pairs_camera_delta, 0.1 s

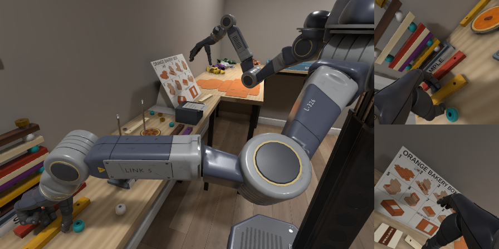R 76 -356 1076, -10 86 50, -91 -28 31, 96, tips 15 -12 123, 21 106 124, 4 106 125, -13 107 122, -28 104 102. L -294 221 432, -7 94 33, 92 19 -33, 35, tips 15 -22 124, 24 -72 125, 6 -72 125, -9 -40 66, -21 -39 59. Base. Camera 412, 2 -90 -44

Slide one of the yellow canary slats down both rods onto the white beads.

R: position x=+0 y=+0 z=+0 thumb thumb_x=+0 thumb_y=+0 thumb_z=+0 index index_x=+0 index_y=+0 index_z=+0 middle middle_x=+0 middle_y=+0 middle_z=+0 ring ring_x=+0 ring_y=+0 ring_z=+0 | L: position x=+0 y=+0 z=+0 rotation rx=+0.0 ry=-0.1 rz=+0.0 grip=-3 thumb thumb_x=+0 thumb_y=-4 thumb_z=+0 index index_x=+0 index_y=+3 index_z=+0 middle middle_x=+0 middle_y=+3 middle_z=+0 ring ring_x=+0 ring_y=+0 ring_z=+0 little little_x=-1 little_y=+0 little_z=-1 | base forward=+0 left=+0 turn_left=+0.0
